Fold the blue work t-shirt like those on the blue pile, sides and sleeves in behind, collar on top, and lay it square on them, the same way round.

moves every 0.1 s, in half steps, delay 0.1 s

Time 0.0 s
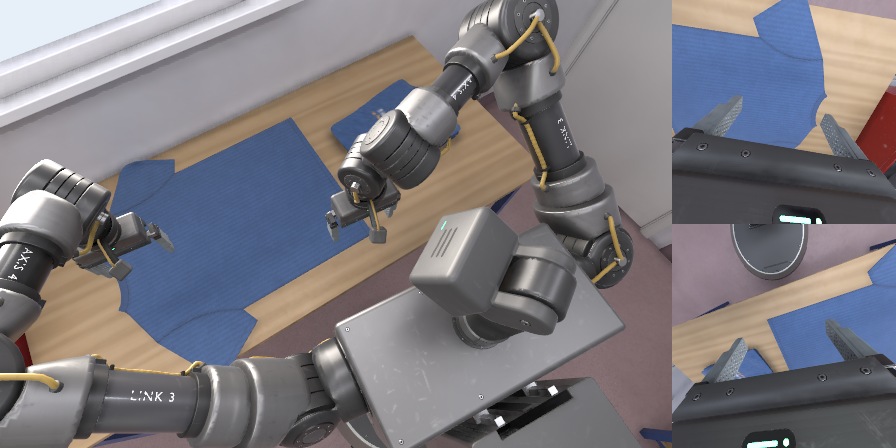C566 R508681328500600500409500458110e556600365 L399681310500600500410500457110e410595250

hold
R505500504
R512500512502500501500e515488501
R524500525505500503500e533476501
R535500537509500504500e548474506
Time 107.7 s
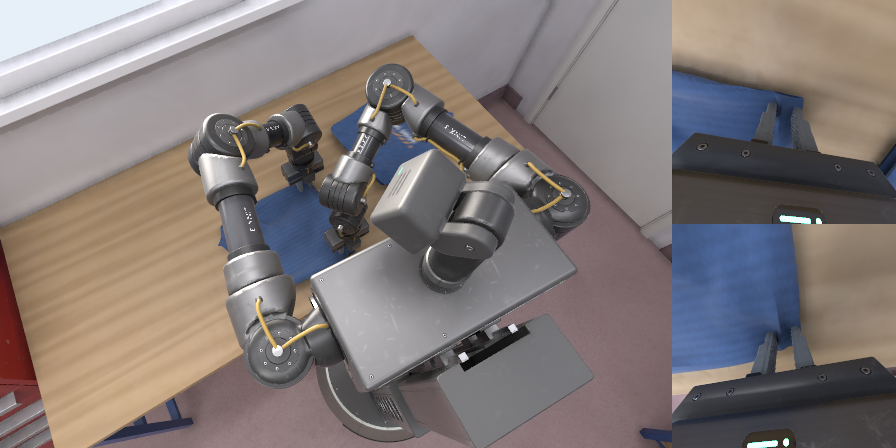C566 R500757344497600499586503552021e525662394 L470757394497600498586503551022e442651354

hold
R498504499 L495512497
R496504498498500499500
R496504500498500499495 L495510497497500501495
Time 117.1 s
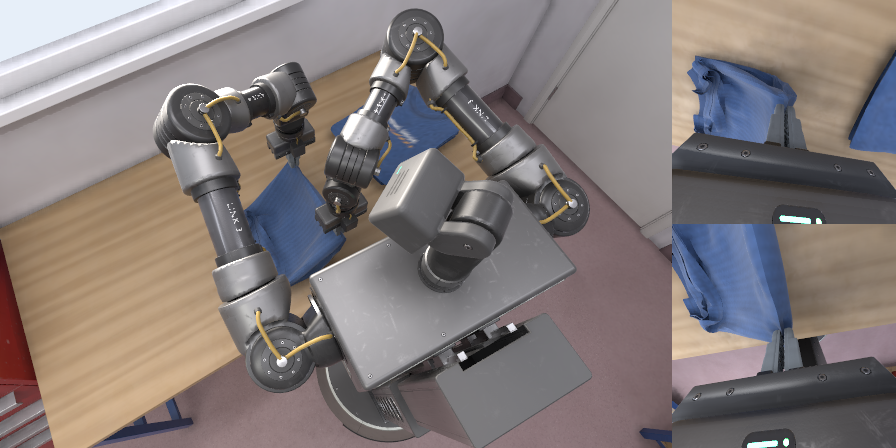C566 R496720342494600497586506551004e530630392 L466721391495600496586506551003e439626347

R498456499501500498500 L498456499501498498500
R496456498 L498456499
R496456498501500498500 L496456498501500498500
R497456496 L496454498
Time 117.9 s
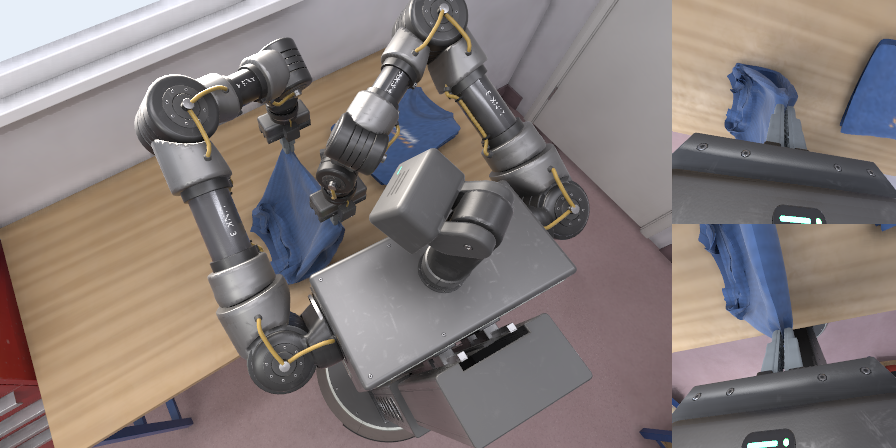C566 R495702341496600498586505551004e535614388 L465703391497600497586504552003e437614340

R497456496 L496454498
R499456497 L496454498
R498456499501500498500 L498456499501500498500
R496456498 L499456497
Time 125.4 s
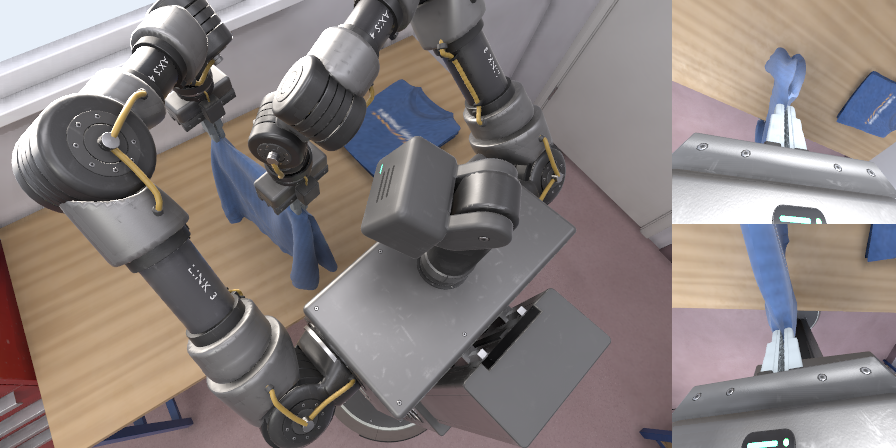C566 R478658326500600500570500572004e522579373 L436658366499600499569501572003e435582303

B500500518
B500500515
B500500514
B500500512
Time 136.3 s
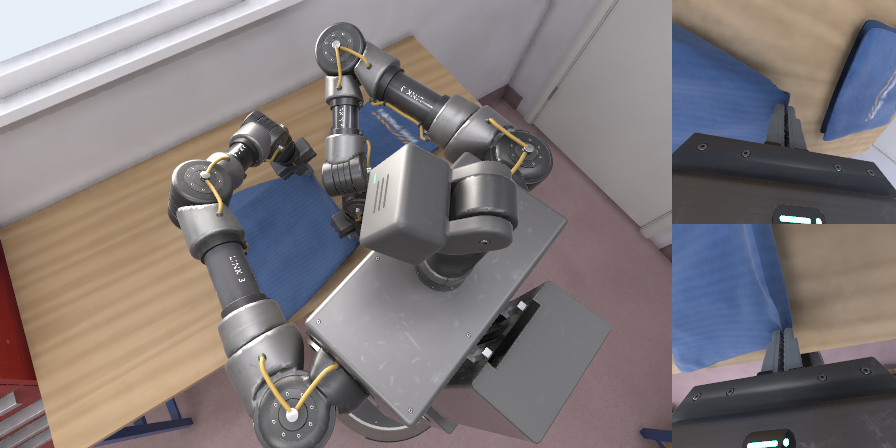C566 R507742348497600498586503551003e502646403 L477742398534592520579461547003e439652329

R536530522e519534516 L536532522503498495500
R533528518501500498500e520532519 L532528520504498495500
R530524517 L531524519504500495500
R528522516502500496500 L526522515
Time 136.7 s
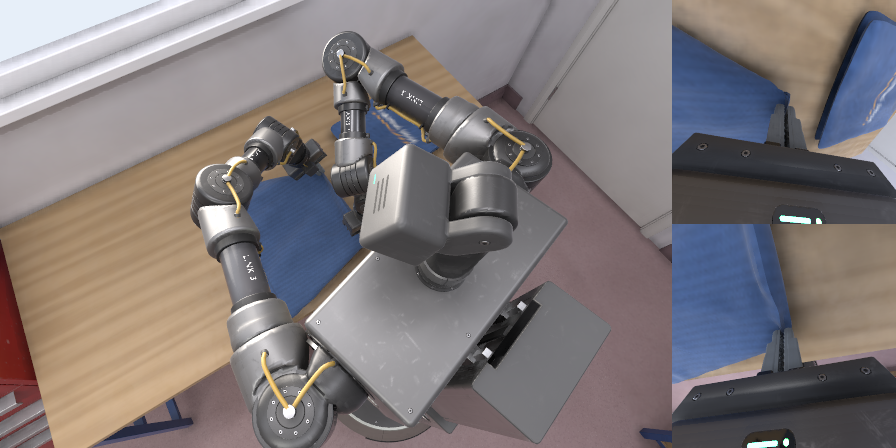C566 R514748352498600499586502551003e505653407 L484748402537590523577457546003e445658331

R524520514 L523518513502500496500
R521518512 L521516512504500497500
R517514511 L517514511
R514510509 L516512508501500498500
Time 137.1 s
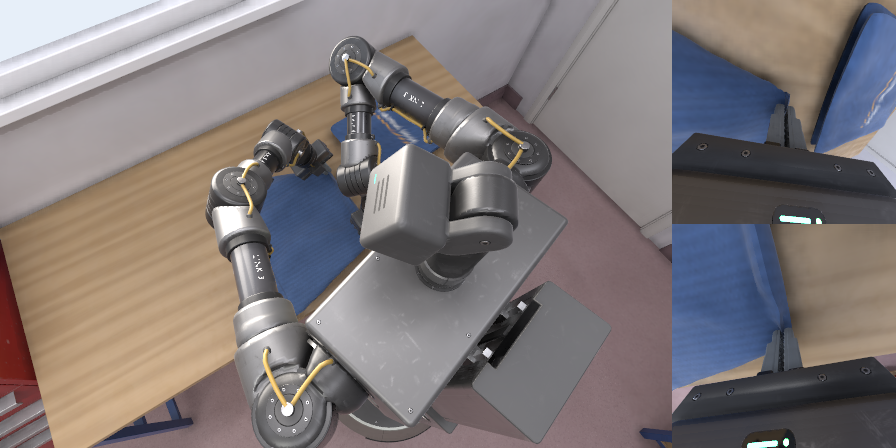C566 R518752354499600500586501551003e508656409 L488752405539589523576454545003e449662332

R511508505 L510508507501498498500
R509506504 L507504503
L504502502
hold
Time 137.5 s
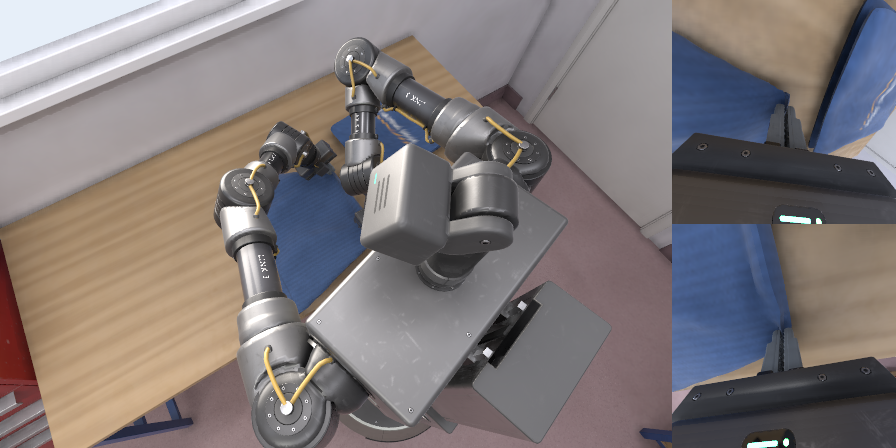C566 R520754356499600500586501551003e511659411 L490753406540588524576453546003e451664332

hold
hold
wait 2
R500500500501500498515 L500500500500502500505
R500500500501500498507 L502500501500502500507
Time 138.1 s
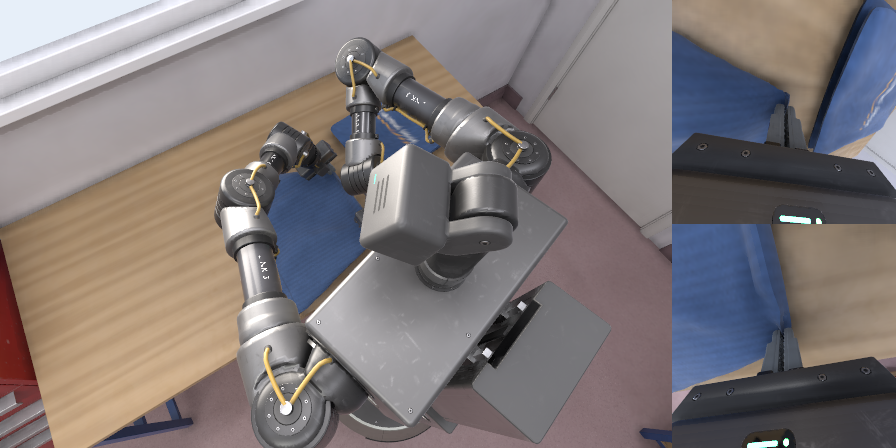C566 R520754356500600500586500551007e511659411 L490754406540588524576453545003e452664332

L501498503500500500500e505516498
R500498500500500500508 L500498500499500502509e508524497
Le506522496
R499498502500498500514 L500500496499500502506
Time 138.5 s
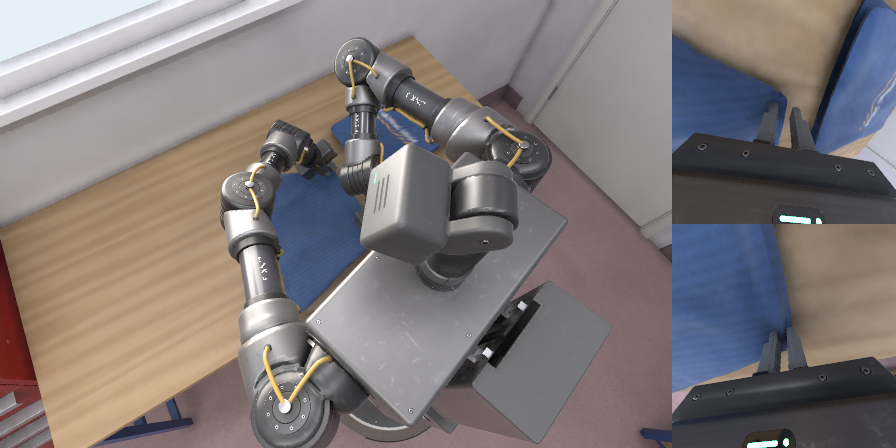C566 R520753356500600500586500551011e510659411 L490753406539589524576454545018e453666332

R495496502 L500498496498500504500
R490490502501500498505 L495492496498500504505e501502503
R481482498 L490480493497500505500e493490501
R471472495500500500505 L482470487495500506505
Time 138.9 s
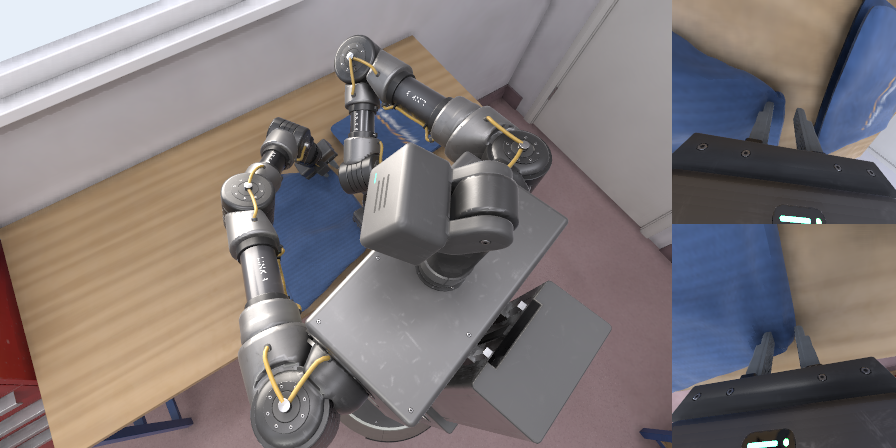C566 R519752356501600500586499552029e510656410 L490752405537590523577456546029e452667332

R461466490 L475460483494500508500
R455462487 L471458482493500510500
R454464484 L468460482495500511500
R458468482499500502500 L468464482496500509500
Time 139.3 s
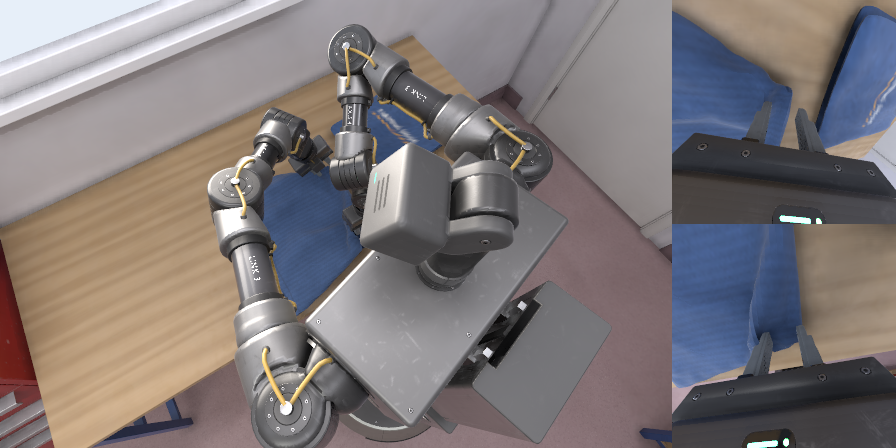C566 R510745354500600500586500552034e506647407 L484744402531593519580463547034e448660332

R457472479 L463470480494500508500
R457472479498500504503 L462472477494500508503
R454472475498500504500 L458472477494500508500
R455472474498500504500 L455472474494500508500
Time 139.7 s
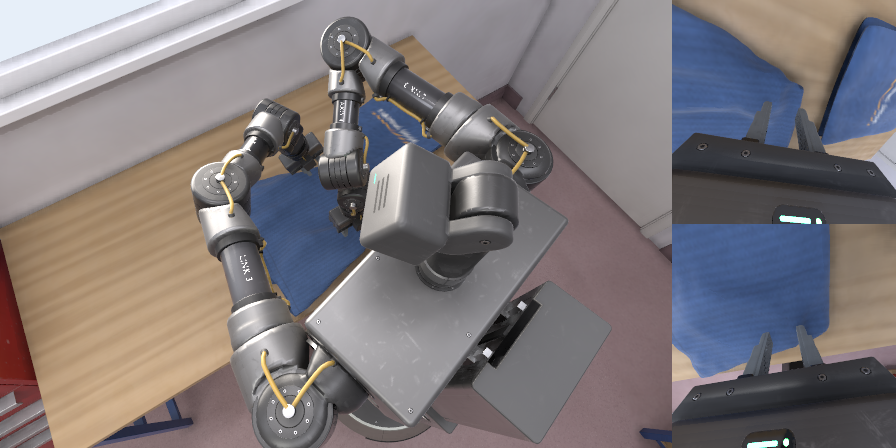C566 R503740351499600499586502552034e503642405 L478739399527595517582469549037e444655331

R453474473496500503500 L451474472494500508500
R451472472496500503500e485466477 L447474472494500508500
R449472468497500505500 L445474471495500511500
R448474466 L442474469495500511500
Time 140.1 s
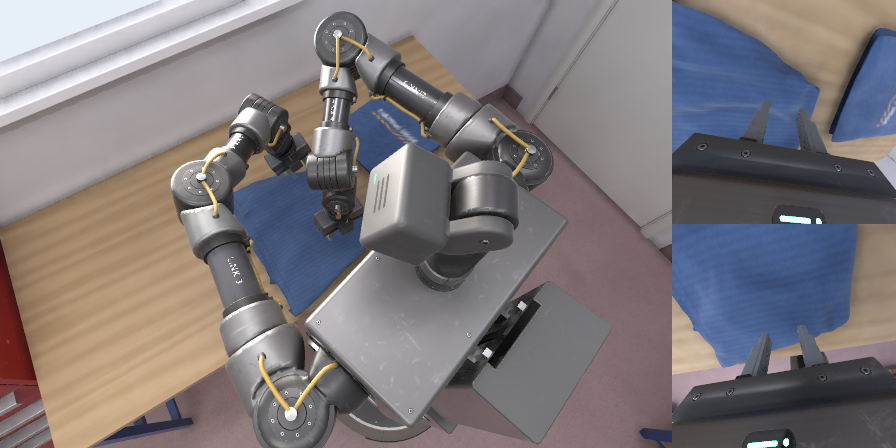C566 R492734344496600497585505552037e499635399 L467733393520597513583476550037e436648327

R446476465498500504500 L437476465494500508500
R444474464496500503500 L433476465494500508500
R442474463496500505500 L429478463494500508500
R441474460 L427478462494500508500
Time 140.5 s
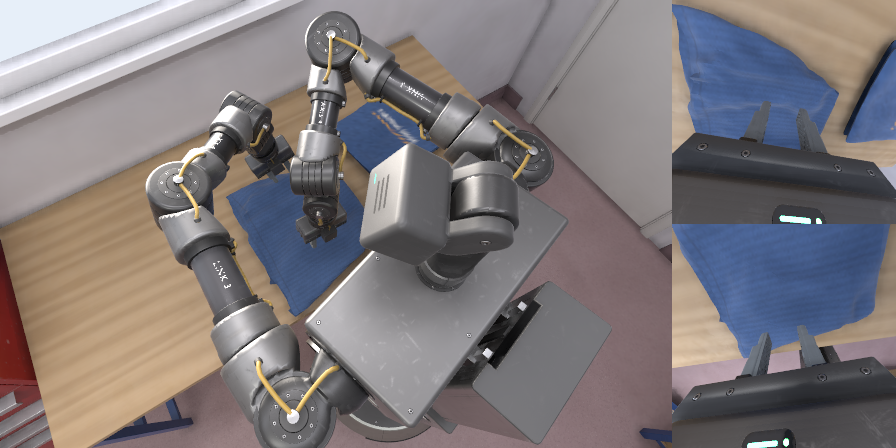C566 R482729337494600496585507552037e495631393 L454729386514599509585483551037e429643323

R440476458498500504500 L424480461494500508500
R440476455498500504503 L420480459494500508503
R439476452497500505500 L416482457495500511500
R439478452 L416482457496500509500
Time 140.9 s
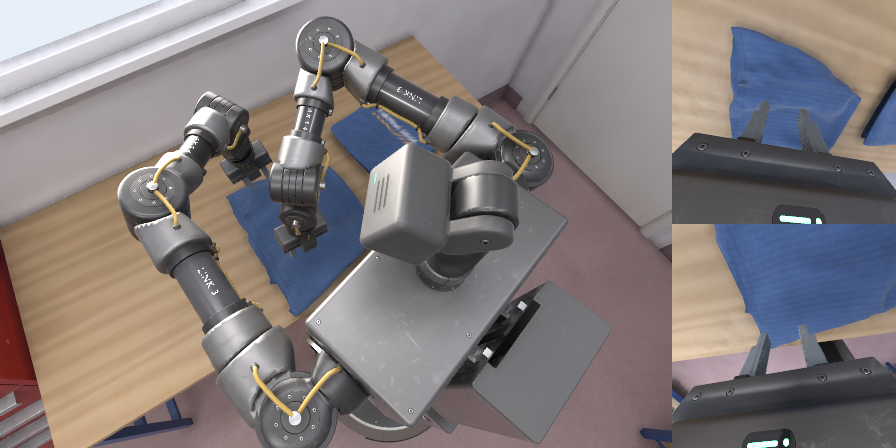C566 R470724329492599494585510552040e491629385 L438725378509599506585490551040e422639317

R444480455498500504500e480486455 L422486460494500508500
R449482459498500504500e483488458 L427486462495500506500
R457486466498500504500e486490464 L440490469497500507500e482476478
R463488471 L450492474497500505500e488468483
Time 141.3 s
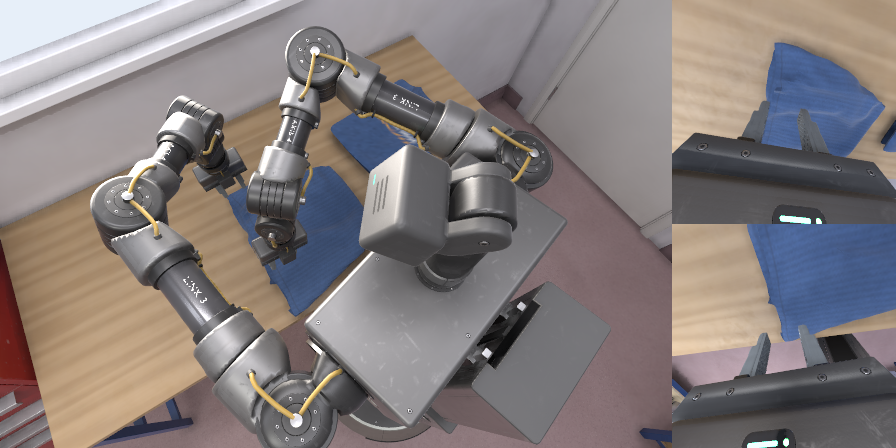C566 R459721321490599493585512551040e487626377 L424722371504600503586495551040e416635311

R475492479499500502500 L465494481
R483494485 L477496489499500502500
R493498492499500502500 L487498494499500502500
hold
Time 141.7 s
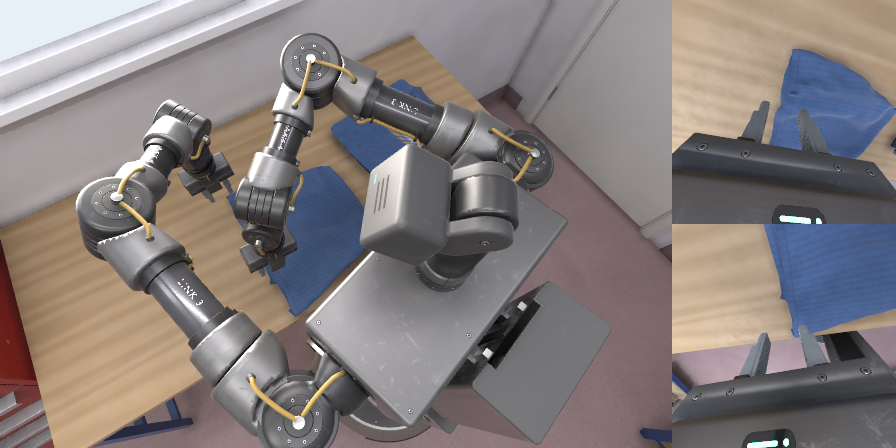C566 R456720318489599493585513551040e485626374 L419722368502600502586497551040e415632309

hold
hold
B500500506
B500500520
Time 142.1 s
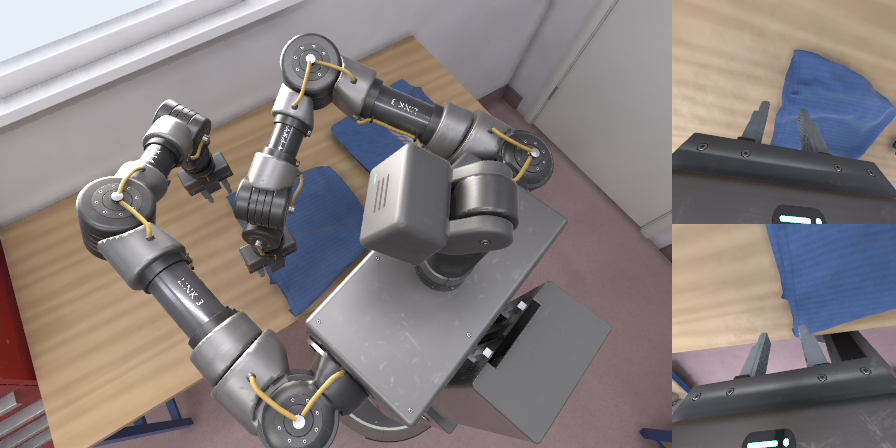C566 R456720317489599493585514552040e485626374 L418721368502600502586498552040e415632309

R498500499 B500500537
R497500496 L495500496 B500500547
L496500494 B500500546
B500500533
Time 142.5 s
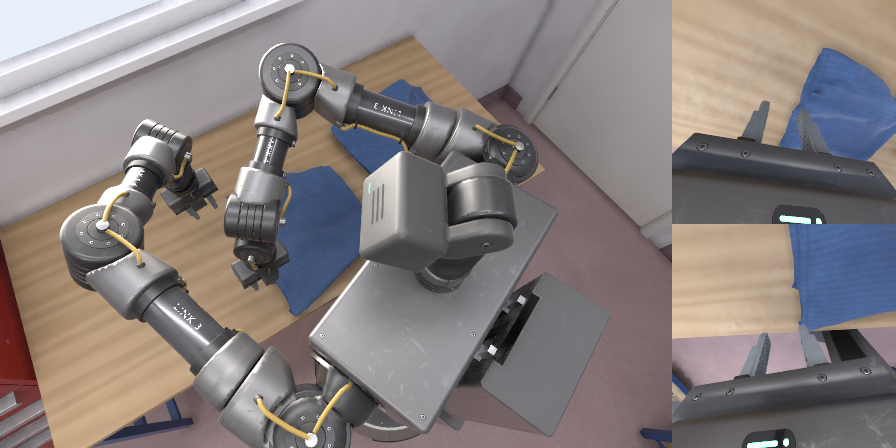C566 R451720307490599492578513562040e474626366 L408722352502600502579498562040e412632293

B500500515
R504498506 L507500508
hold
hold
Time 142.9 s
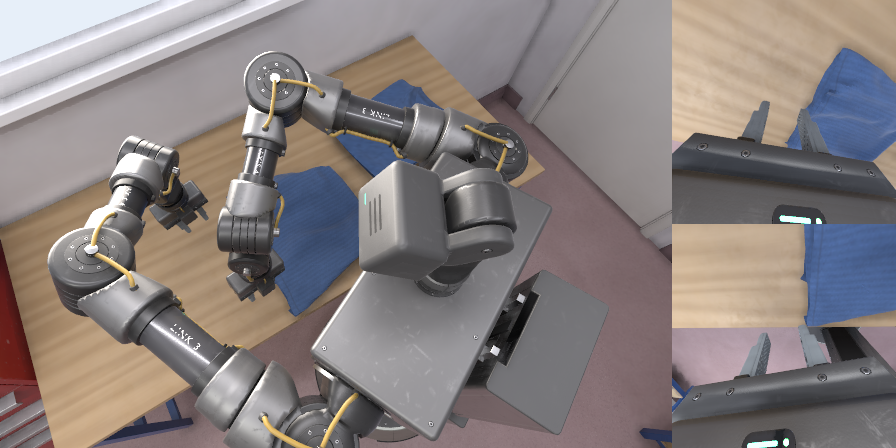C566 R451720305490599491576514564040e472626364 L407722349501600502577498564040e412632290

hold
L499500497
R503504499 L501502507
R509508500499502497500 L505504518502502501500
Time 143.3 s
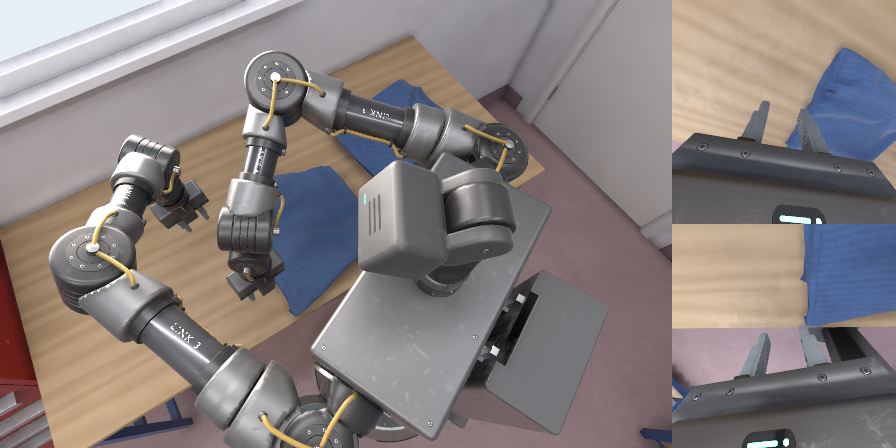C566 R451720304490599491576513564040e472626365 L407722349502600502577498564040e412632290

R514516498498504495500 L509508531504504502500
R519524494500504491500 L511514541505504503500
R522534491501506489500 L513522551507506503500
R527540491499506488500 L514526558508508502497
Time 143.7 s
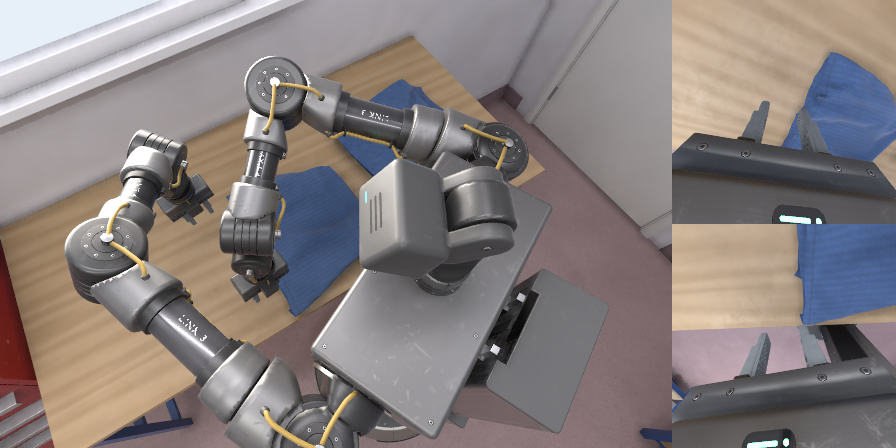C566 R454724303495599491578510561040e471630364 L409724357500600505579497561040e415635296

R529542492500508487500 L515532561508508502500
R528544493500508487497 L515534561509508504500
R526544493500508487500 L513538555509508504500
R524546492498508486500 L511540550509508504500
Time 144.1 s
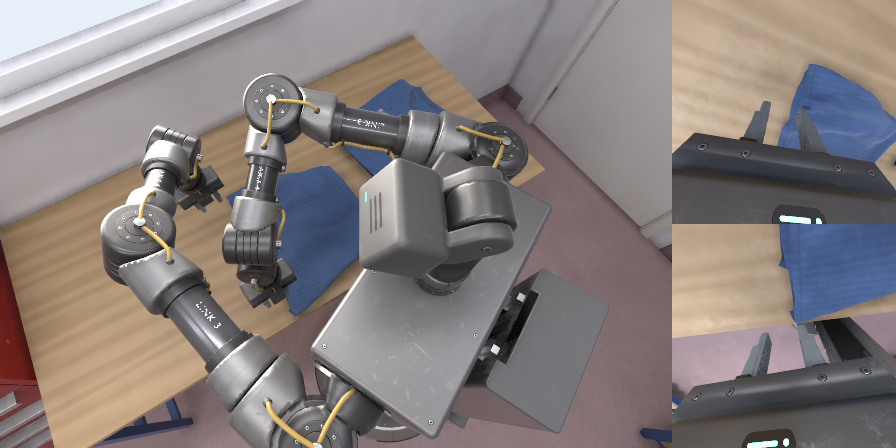C566 R459732302502600491582504557037e470635362 L411730367499600509582495557037e420639302

R521546493498508486500 L511542545510506503500
R519546494499506488500 L513544542510508503500
R516546494498504490500 L511546537509508504500
R516548494500504491500 L510548534509506504500
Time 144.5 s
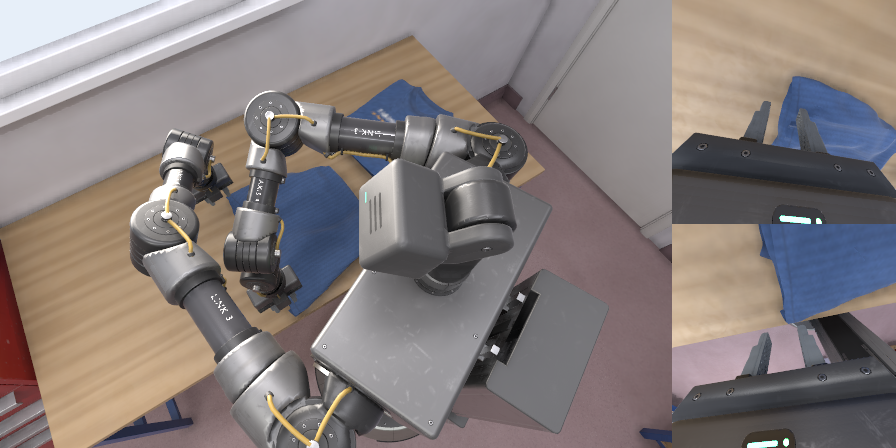C566 R463742301511599490584496553037e469646361 L414740376498599516585493552037e427648308

R513548495 L508550530509504504500
R511546496500502496500 L506552525
R508540497499500497500 L506550519505500503500
R505534498 L505544513
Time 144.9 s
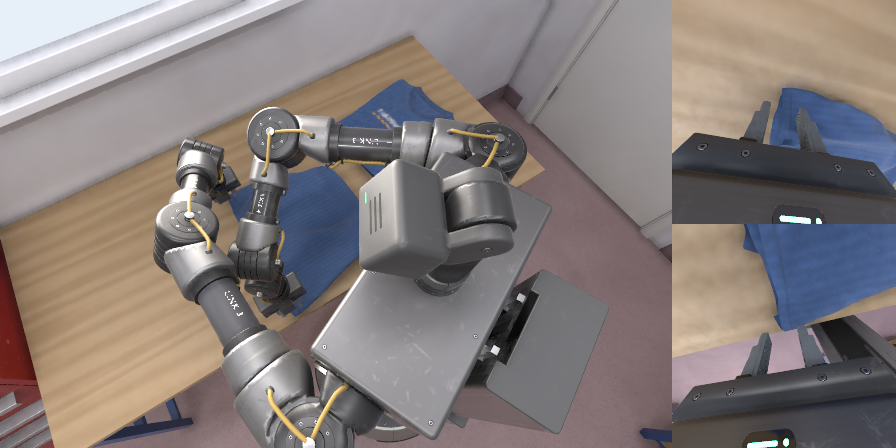C566 R465751300515598489585493552037e469654360 L415750382496598520586493550037e432657312

R503524499e504530502 L503532508504500502500
R503518499e505532504 L502520505
L501510503
hold
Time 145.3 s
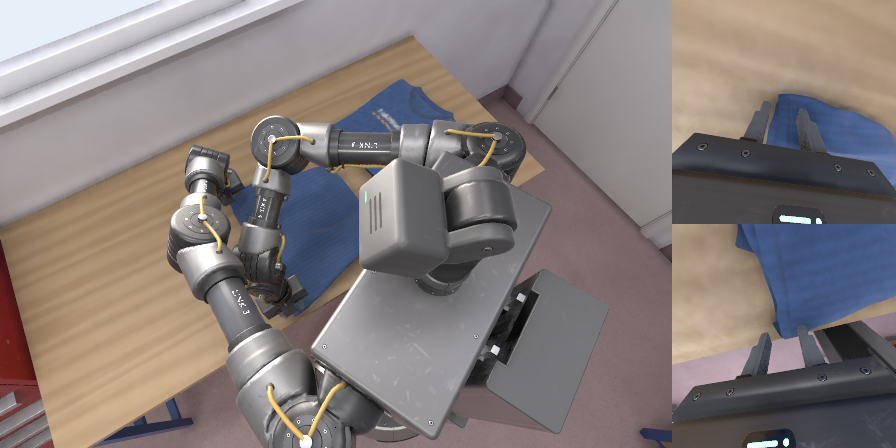C566 R466755300515598489585493552037e469659360 L416755383496598522586493550037e434661313

hold
hold
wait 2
Le498490504
hold
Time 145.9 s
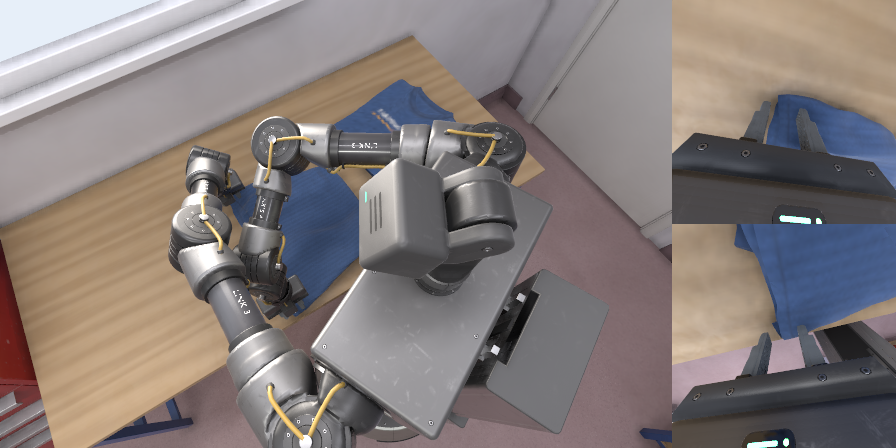C566 R466755300515598489585493552037e469659360 L416755383496598522586493550037e434661313

R500502500 L500500500
R500504500 L500504500
R501506503499500497500 L500506500
R501508503 L502510501499500502500
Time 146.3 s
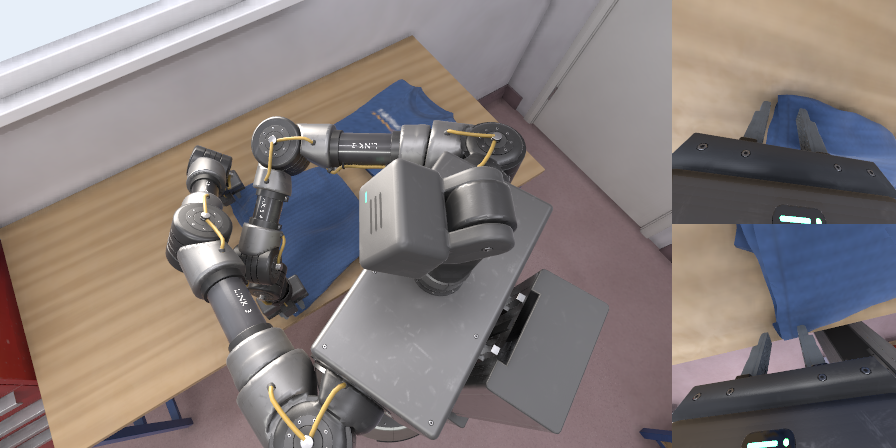C566 R466755300515598489585493553037e469660360 L416755383496598522586493550037e434661313

R500508504 L502510501
R501508503 L502508501
R501506503 L500506500
hold
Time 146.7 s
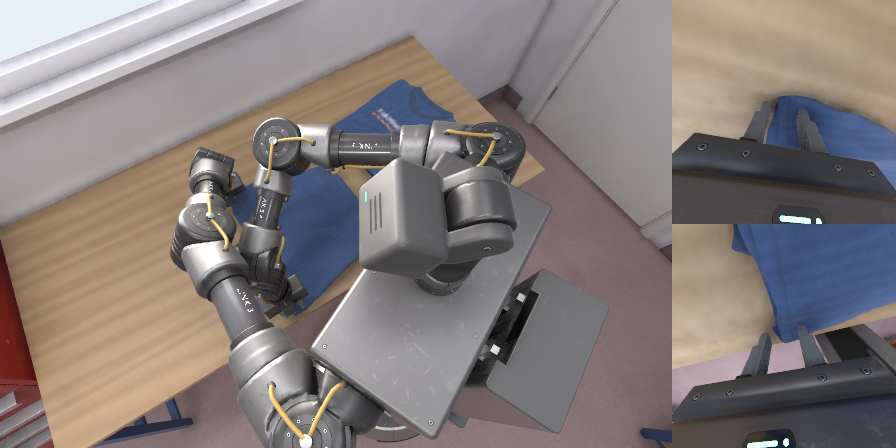C566 R466757300516598489585493553037e470661360 L416757383495598521586493550037e436662313

R500502500
hold
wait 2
R500502500 L502502501
R501504498 L502504501
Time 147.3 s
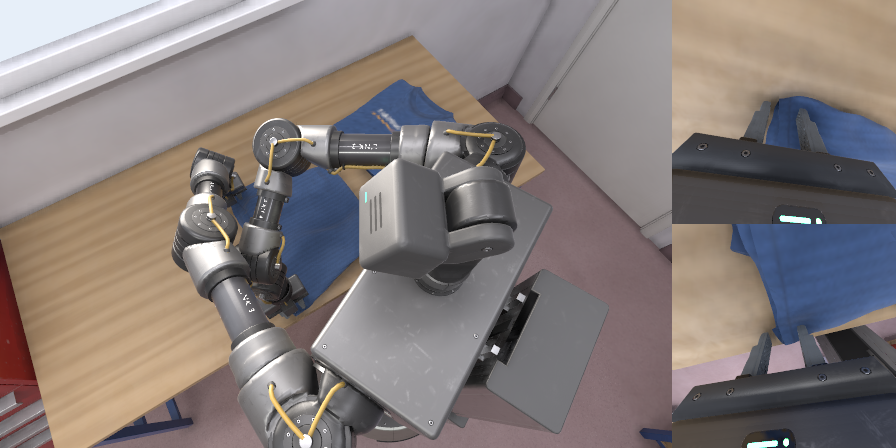C566 R466757301516598489585493552037e470661360 L416757383495598521586493550037e436662314

R503506499 L501506503
L499506502
R500504500 L499506502
R498504499 L501506503
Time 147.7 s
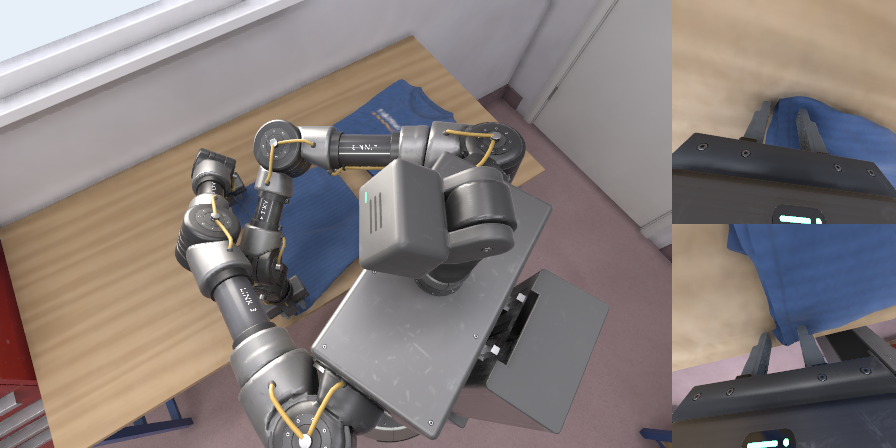C566 R466758300516598489585492553037e470662360 L415758383495598521586494550037e437664314

L504508502
L507510503
R500500500 L500500500500500500500
hold
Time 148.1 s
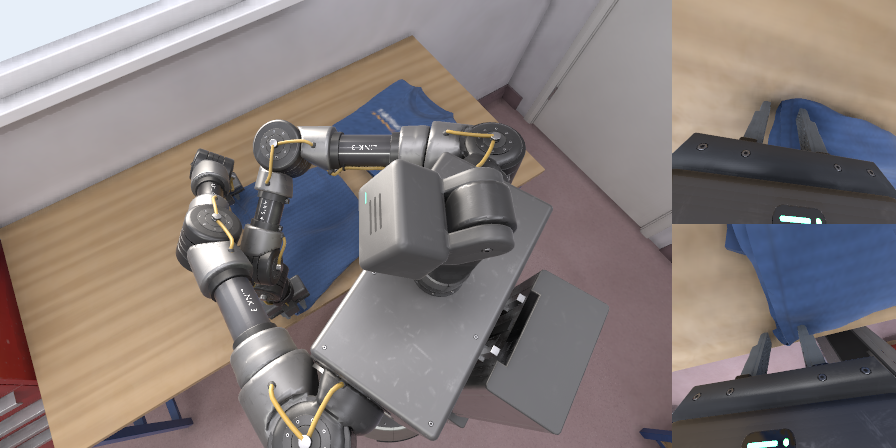C566 R467758301516598489585492553038e470662360 L414758383494597522586494551037e437664314

R500500500 L500498500500500500500
hold
hold
hold
L501498498502500501500
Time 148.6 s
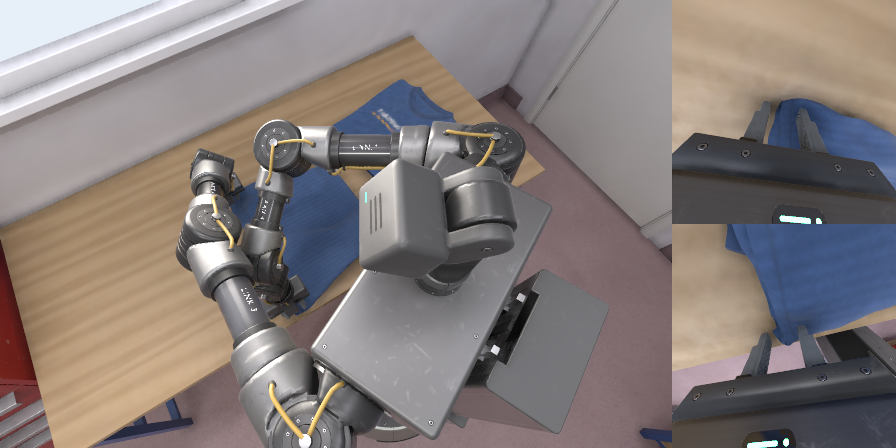C566 R467758301516598489585493552037e470662360 L414758383494597522586494551037e437664314

L503496499505500503500
L505492498511500505500
L507490499514500507500e449492464
L505490498516500508500
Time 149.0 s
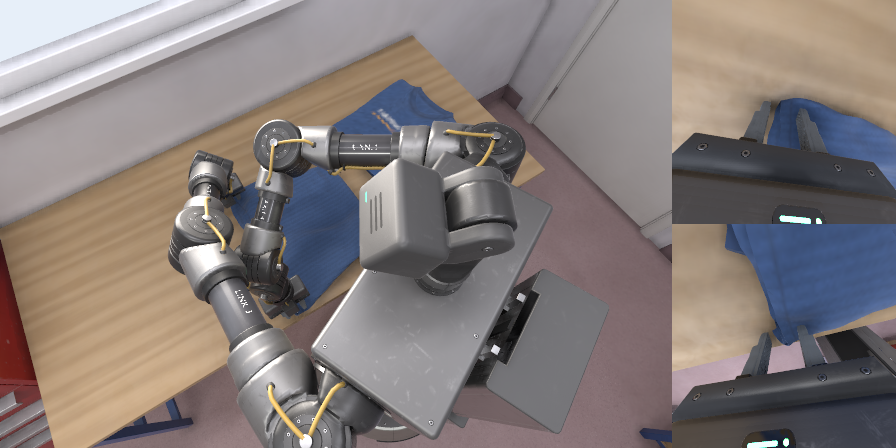C566 R467758301516598489585492552037e470662360 L415757383492596526586494550037e430661310

L504494500515500510500
L504498502515502510500
L504502502514502507500
L502502501513500506500
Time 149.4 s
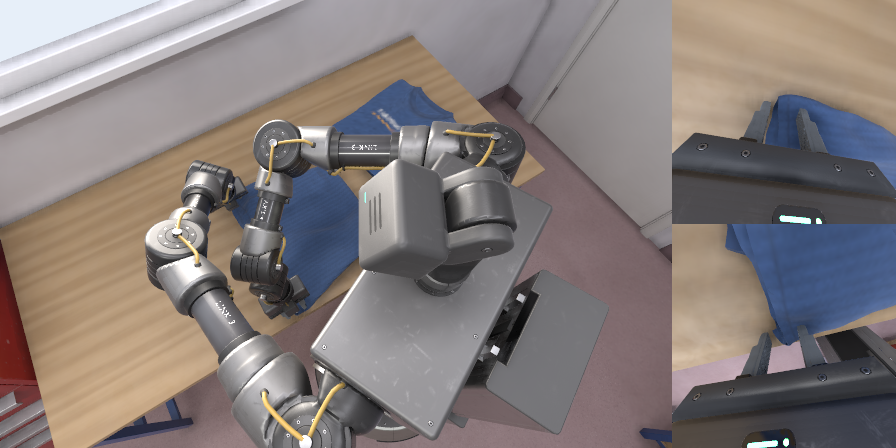C566 R467758301516598489585492552037e470662360 L415756383486592536587494549037e424661304

L500504500509500504500
L500502500505500503500
hold
hold
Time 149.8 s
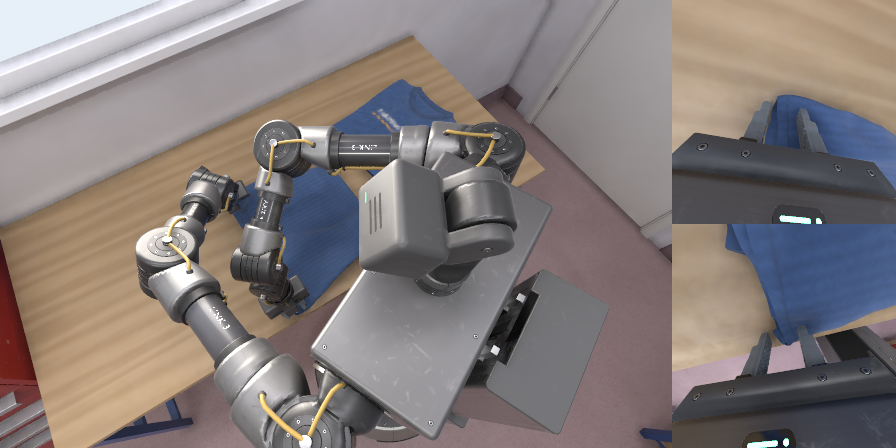C566 R467758301516598489585492552037e470662360 L416756383484590541587494549037e422662302

hold
R500504500 L499504502
L498508504
L498510504
R500504500 L496508505
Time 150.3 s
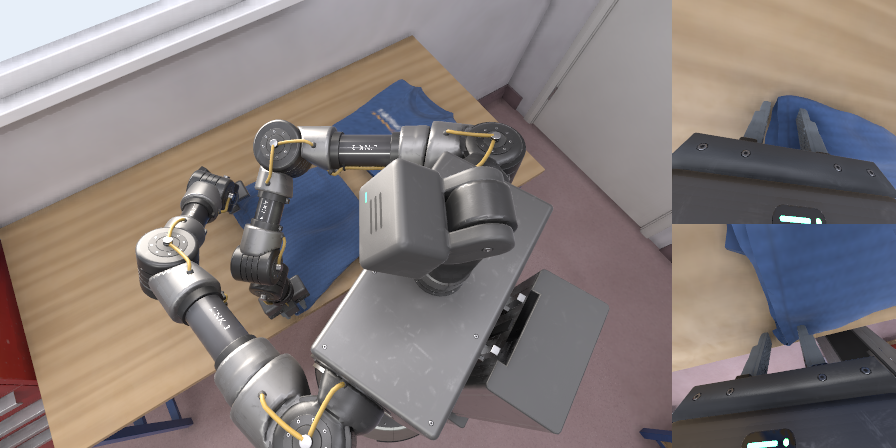C566 R467758301516598489585492552038e470662360 L415757384484590541587493549037e422662302

L496508503
R500506500 L498508504
hold
L498506504
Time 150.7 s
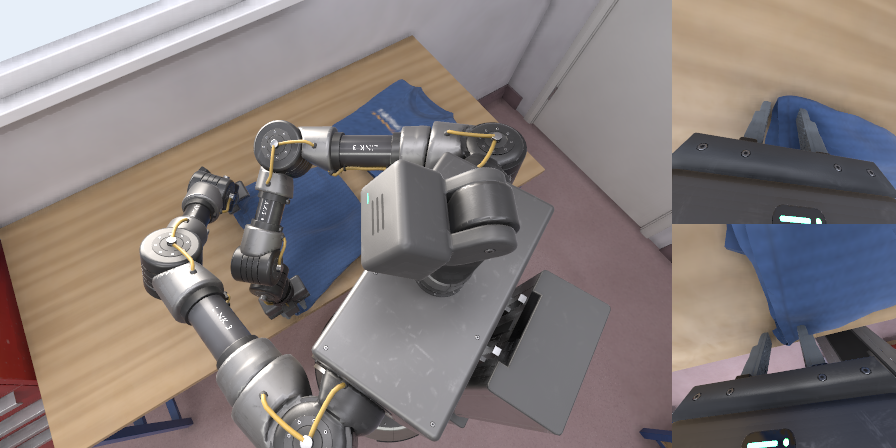C566 R467758300516598489585492552037e470662360 L415758384483590541587494549037e423663303

hold
R500504500
hold
hold
hold
R500506500
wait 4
R500504500498500499496 L498506504500500500496
R502504501
